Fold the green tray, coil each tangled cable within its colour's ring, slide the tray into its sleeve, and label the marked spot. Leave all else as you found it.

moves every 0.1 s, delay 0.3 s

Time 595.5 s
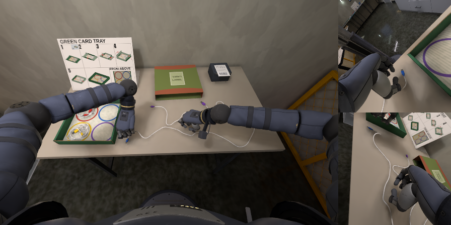C554 R525653335499600500417499556003t518534606i518560608m506544574r490540566l479539559e613577291 L450651330500600500528500596006t518468606i518437608m506456574r490460566l478461559e404580304 E500554

hold
L500500499
hold
hold
hold
hold
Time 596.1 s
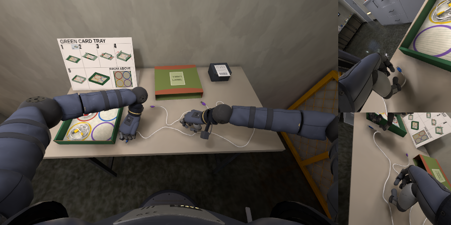C554 R526653335500600500417500556003t518534606i518560608m506544574r490540566l479539559e614576290 L453656330500600500551500586006t518468606i518437608m506456574r490460566l478461559e411579308 E500554

hold
R499504498500505500500 L497506505500506500500t500502500i500499500
R499509497500510500500 L495513510500512500500
R499513496500515500500 L496519509500511500500
R499516496500518500500 L498520505501506500500
R499519496500521500500 L499517501
R500520498500522500500 L499511500500501500500
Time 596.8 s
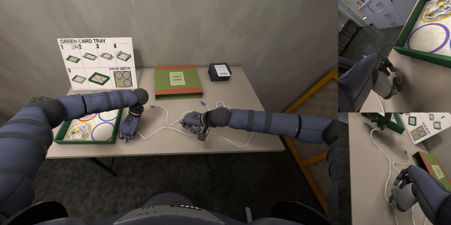C554 R526656334500600500425500566003t518534606i518560608m506544574r490540566l479539559e613581288 L451661333500600500561500579008t518469606i518436608m506456574r490460566l478461559e414581308 E500554

R500518499500521500500 L500506500
R500515500500517500500
R500509500501510499500 Lt499500501i500501501
Lt500499500i500501500m500500499
Rt500500501 Lt500496499i500503499m500500497r500500498l501499498
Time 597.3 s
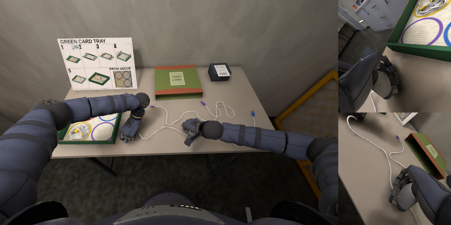C554 R525665333499600499452500587003t518534606i518560608m506544574r490540566l479539559e610593283 L451665333500600500563500578008t518470606i518436607m506456574r490460566l478461559e415583308 E500554

R500502501499499500500 Lr500500497
Lm500500497l501500497
Rt501500502 Lm500500497r500500497l500500498
Rt500500502 Lm500500497r500500497l500500498
Lm500500497l500500498
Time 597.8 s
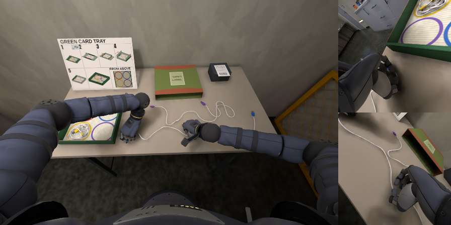C554 R525665333500600500457500590003t517534605i518560608m506544574r490540566l479539559e608596282 L451666333500600500563500578006t518468605i518437606m507456572r491460563l479460557e415583308 E500554

Lm500500497r499500497l500499498
Li500503500m500500497r499499498l500499498
Lm500500497
Lt500498500m500499498r500499499l500499499
Lr500499499
hold
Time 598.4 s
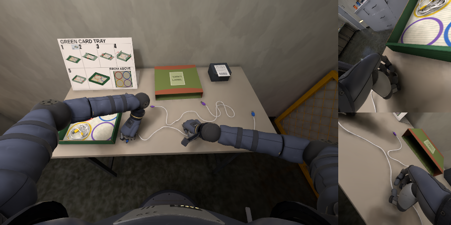C554 R525665334500600500457500590003t517534606i518560608m506544574r490540566l479539559e609596282 L451666333500600500563500578005t518467605i518437606m507456566r490460559l479460553e416583309 E500554

R500503501500498500500 L500503499500494500500r500499499
R500503502500493500500t501499502 L500502495500479500500
R500503504500489500500e503489508 L500501490500463499500i500503500
R501503506500487500500t501500502 L499500488500451499500t500498500e475505485
R501503507500486500500 L499499487500445500500
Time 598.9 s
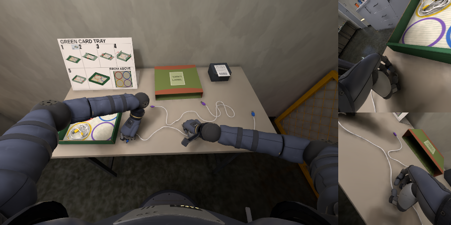C554 R525665334499600500453500588003t517534606i518560608m506544574r490540566l479539559e609595282 L451666332500600500553500585003t518466605i518439606m507455564r490458557l478459553e414584308 E500554

R501504506500485499500t499502501 L501499489500442500500t500497500i500501500
R502504506500486499500 L503500489500442500500i500502500
R502504506500487500500t498503501 L506500490500443499500e461502467
R502504506500487500500 L509500491500444499500t500498499e463499466
R502504506500488500500t497502501 L511499493500445499500i500501500e466498465
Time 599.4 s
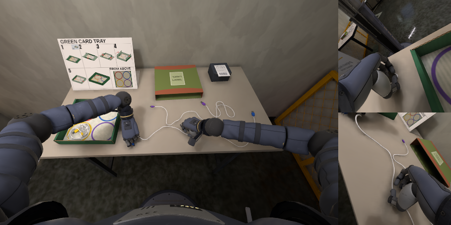C554 R525665336500600500433500574004t519533607i518560608m506544574r490540566l479539559e610588287 L452665326499600501459499591000t518463605i519442606m507455564r490458557l478459553e399587296 E500554

R502503506500489500500 L511499494499449499500i500501500e471497467
R502503505500491500500t497500501 L511499496500454499500t500499500e477495472
R502503504500493500500t497499501 L510500497500460499500t500498502i500503502m500501510r500502509l501502507e482495478
R502503503 L509500498500465499500
Rt497498501 L508500499500470499500t500498501i500504501
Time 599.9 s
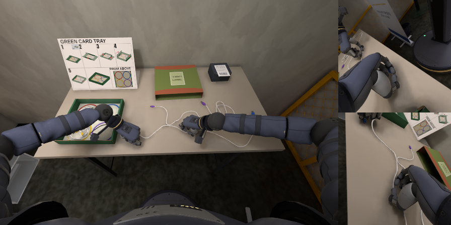C554 R525665337500600500421500561001t518536606i518560608m506544574r490540566l479539559e610583291 L456665322499600500404499528000t518461604i519444606m507455564r490458557l478459553e385587283 E500554

L507499501500474500500t500497500i501505499
Rt498497501 L505500501500481500500t500496500i501505499
L504500501500490500500i501505498
Rt498496502 Lt500496500i501505498
Ri499500500 L500500500500500500500t500495499
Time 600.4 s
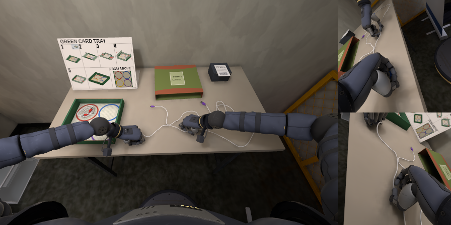C554 R525665338500600500418500558001t517536605i518560608m506544574r490540566l479539559e609580293 L460665321500600500405500470000t517459607i519448608m507456574r490460566l479461559e378585274 E500554

Lt500494499
Rt499496502 Lt501497498i500503498
R500500500 Lt501495496i500506496m500500497r500500497l500500498
Li501506496l500500497
Lm500500497r500500497
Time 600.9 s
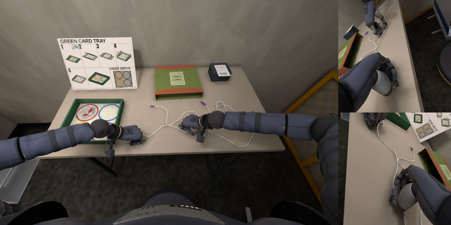C554 R525665338500600500418500558002t517535605i518560608m506544574r490540566l479539559e609580293 L461665321500600500406500467000t517458608i520448609m507456574r490460566l479461559e378585273 E500554

Lt501494497m500500497r500500497l501500498
Rt500497501 Lm500500497r500500497l501499498
Rt501496501 Lm500500497r500500497l501499498
Rt501500500i500498499m500500499r500500499 L501500500500498500500m500500497r500500497l500500498
R502501501t502503499i501496498m500500497r500500497l500500497 L505500501500488500500m500500497r500499498l500500498e501509492
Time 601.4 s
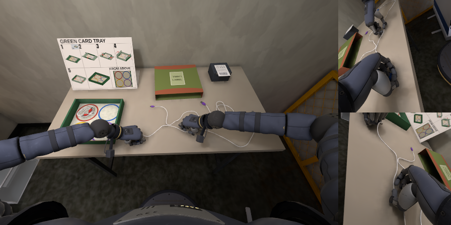C554 R525665338500600500418500557003t516534606i518560608m506544574r490540566l479539559e609580293 L461665321500600500406500467000t517458607i520448609m507456569r490460561l479460556e378585273 E500554

R503502501l501500497 L509500501500476500500m500500497r500499498e504519486
R502502502m500500497r500500497 L512500501500469500500m500499498l500499499
R501502501t500502501i500498500m500500497r500500497l501501497 L513499502500468500500r499499499l500499499
Rt499501501i500499500m500500497 L512500503500467500500r499499499
Rt499500501m500500497r500501498 L512500504501462500500r500499499
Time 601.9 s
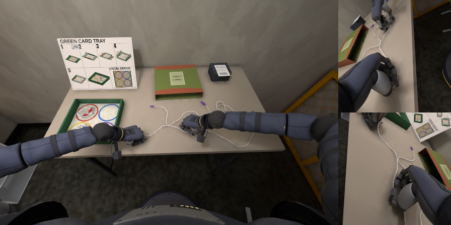C554 R526665338500600500418500557000t519536604i519557606m506544571r490540563l479539557e609580293 L463665321500600500416500446000t517458607i520448609m507456565r490459558l479460553e379589270 E500554

Ri500500501l500501499 L513500505501456501500
Rt499499502m500501500l500500501 L514500506500450501500r500499500
Rm500500502r500500501 L513500508500446500500e560547491
Rt499500502m500500503r500500502l500499502 L512501510500443500500e569541497
L511502511500444501500e574533504
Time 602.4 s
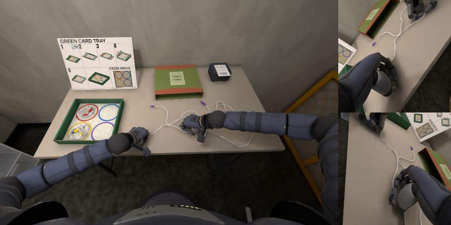C554 R526665338500600500418500557000t518536604i519556607m506544567r490541560l479540554e609580293 L470665323500600500470500404000t517458607i520448609m507455564r490458557l478459552e389608261 E500554

Rm500500502r500500502l500500502 L510502511500450501500e569522508
L508501510500459501500e558513510
Rm500500502 L505501507499476501500
Rt499499501 L502501503499491501500
Rr500500501
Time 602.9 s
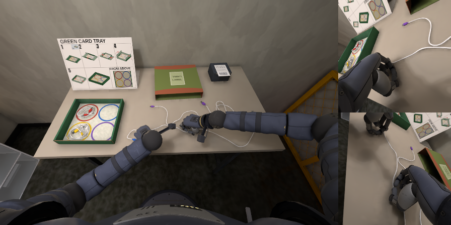C554 R526665338500600500418500557000t519537605i519556607m506544570r491541563l479539557e609580293 L475665328501600501562500421000t517458607i520448609m507455564r490458558l478459552e423627259 E500554

hold
Rl500500501
hold
hold
hold
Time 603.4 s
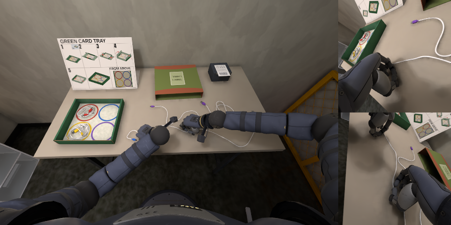C554 R526665338500600500418500557000t519537605i519556607m506544572r491541564l479540558e609580293 L476665329500600500573500431000t517458607i520448609m507455564r490458558l478459552e432628261 E500554

Lt501497497i500503497m500501502r500501501l500500501
Lt500503499i499497499m500501505r500500503
Lt500508500i499492500m500502508r500502505l501502505
Lt500508501i499492500m500501507r500501503l500501503
Lt500506500i499494500m499500505r500502504
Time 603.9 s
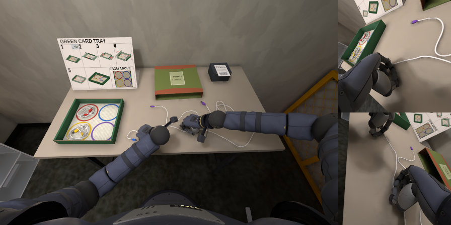C554 R526665338500600500418500557000t519537605i519556607m506544572r491541564l478540558e609580293 L476665329500600500573500431000t517458607i520448608m507456566r490458558l478459553e432628261 E500554

Lr500501503l500500502
Lm500499501r500500502
Lr500500502
Ll500500502
Lr500500501
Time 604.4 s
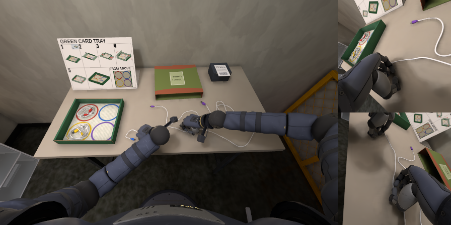C554 R526665338500600500418500557000t519537605i519556607m506544572r491541564l478540558e609580293 L476665330500600500573500431004t517467606i518439608m506457574r490460565l478460558e432628261 E500554

Ll501500501
hold
L500500500
L500497500500501500500
L500493501500502500500
L500490501500502500500
L500489501500502500500
L500493500500502500500
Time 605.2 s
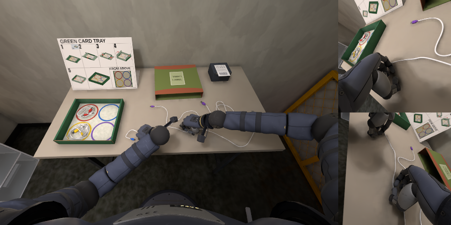C554 R526665338500600500418500557000t519537605i519556607m506544572r491541564l478540558e609580293 L476664329500600500572500430004t517467606i518439608m506456574r490460566l479460559e432628261 E500554

hold
L500500500
hold
hold
hold
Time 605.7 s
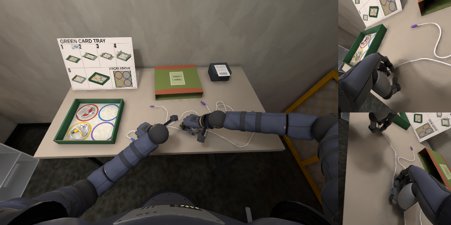C554 R526665338500600500418500557000t519537605i519556607m506544572r491541564l478540558e609580293 L476661329500600500570500428004t517467606i518439608m506456574r490460566l479460559e431628262 E500554

L499499501500515500500t500505501i499495500
L498497501500532500500t499513501i498487500e461491500
L496496501500544500500t498515502i498485500
L497496502500551500500t499512501
L498498501500554500500t499505499e439468507
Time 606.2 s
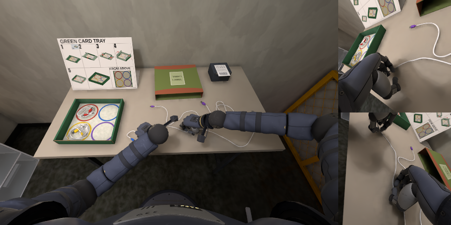C554 R526665338500600500418500557000t519537605i519556607m506544572r491541564l478540558e609580293 L476660330500600500564500423006t517468607i518438608m506456574r490460566l479460559e428627262 E500554

L498499501499555499500
L497500501499554499500t500500499
L497500501499551499500
L498499501499546499500
L498499502500542499500
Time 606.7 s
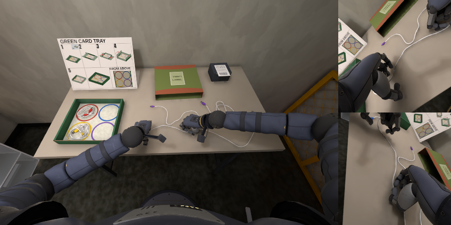C554 R526665338500600500418500557000t519537605i519556607m506544572r491541564l478540558e609580293 L474659330499600500479499402029t515483607i516423608m506456574r490460566l479460559e400614265 E500554

L499500502500538499500
L499500502499535500500
L499500502499534500500
L499500502499535500500
L499500501500538500500
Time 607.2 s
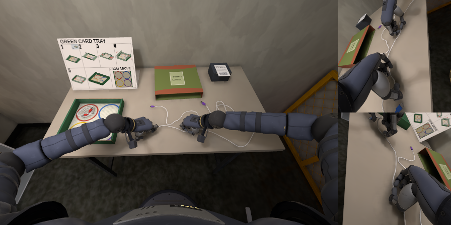C554 R526665338500600500418500557000t519537605i519556607m506544572r491541564l478540558e609580293 L473659330498600500411499455029t516483607i516423608m506456574r490460566l479460559e387595278 E500554

L500500500500542500500
L500500500500547501500
L501500500500551501500
L501501500500554501500
L501502500501554501500
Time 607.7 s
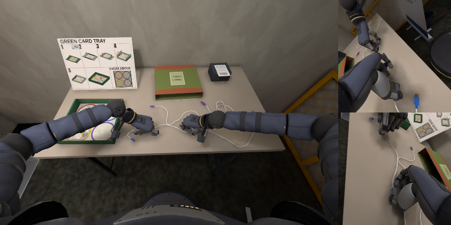C554 R526665338500600500418500557000t519537605i519556607m506544572r491541564l478540558e609580293 L473659330498600501401498515029t516483607i516423608m506456574r490460566l479460559e392592287 E500554

L501503500501548502500e534494525
L500504500501539502500
L500503501501523501500
L500502501
R500502501 L499501500500501500500
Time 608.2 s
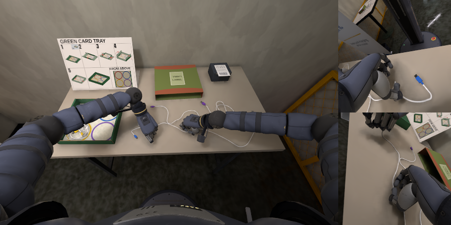C554 R526665338500600500418500557000t519537605i519556607m506544572r491541564l478540558e609580293 L473660330498600504459495591029t516483607i516423608m506456574r490460566l479460559e413590303 E500554

hold
hold
hold
hold
hold
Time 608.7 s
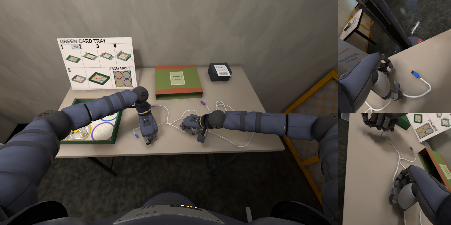C554 R526665338500600500418500557000t519537605i519556607m506544572r491541564l478540558e609580293 L473660330499600505472495596029t516483607i516423608m506456574r490460566l479460559e414590304 E500554

hold
L495495502498512500500t501495500i501505500
L489489503496526500500t502488500i502512500
L484489505496536500500t501488500i501512500
L480493507497540500500e511486512
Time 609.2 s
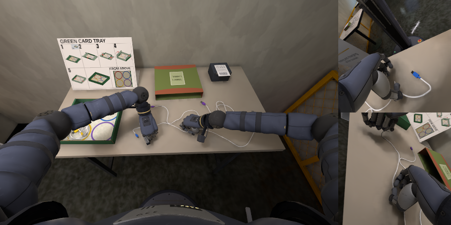C554 R526665338500600500418500557000t519537605i519556607m506544572r491541564l478540558e609580293 L473660330499600505472495596029t516483607i516423608m506456574r490460566l479460559e414590304 E500554

L476500509499542500500i500505500e508483512
L475507510500541501500t500498500e505481510
L477512509500535501500t500505499i501503499e503487507
L482513508499526500500t500501498i501505498m500500497r500499498l500500498
L489508505499515500500t500498500i500501500m499500500r500499500l500501500
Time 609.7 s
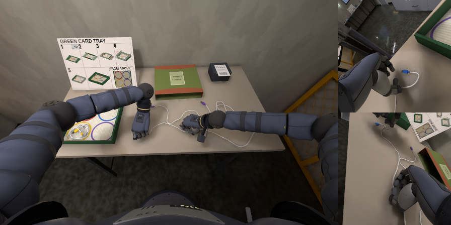C554 R526665338500600500418500557000t519537605i519556607m506544572r491541564l478540558e609580293 L462657333500600501541499591009t517470607i518436608m506456574r490460566l479460559e419582310 E500554

L496503503t501497500i500501500m500500499
Li499498501m500500502r500500501
Lt500498500m500500501
hold
L499505500
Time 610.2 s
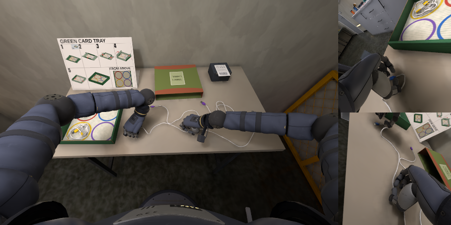C554 R526665338500600500418500557000t519537605i519556607m506544572r491541564l478540558e609580293 L456661336500600500568500573007t517470606i518439607m506456573r490459566l479461559e420580311 E500554

L498511501
L498513501
L499510501
L500506500
hold
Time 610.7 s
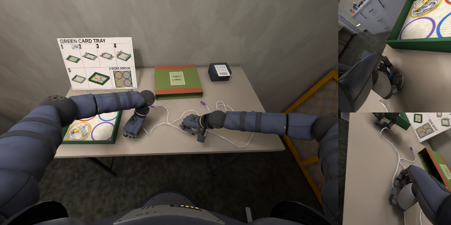C554 R526665338500600500418500557000t519537605i519556607m506544572r491541564l478540558e609580293 L455664336500600500568500573006t517468606i518438608m506456574r490460566l479461559e420581311 E500554

hold
Lt500498500i500502501
Lt500495500i500504501
hold
Li500505500
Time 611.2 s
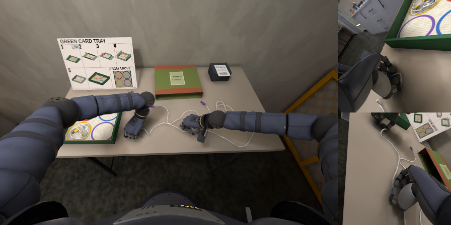C554 R526665338500600500418500557000t519537605i519556607m506544572r491541564l478540558e609580293 L455665336500600500568500573005t517468606i518439607m506456574r490460566l479461559e421583310 E500554

Li500505500
Lt500499500
Lt500504500i500504500
Li500504500
Li500504500
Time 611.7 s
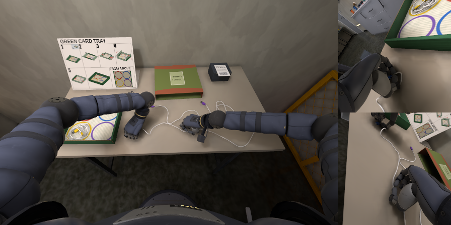C554 R526665338500600500418500557000t518537605i519556607m506544572r491541564l478540558e609580293 L455665336500600500568501573000t517463606i519445607m506457574r490460566l479461559e421583310 E500554

Li500504500
hold
Li500504500
Lt500499500i500500501
Lt500496499i500502499m500500498r500500499l500499499
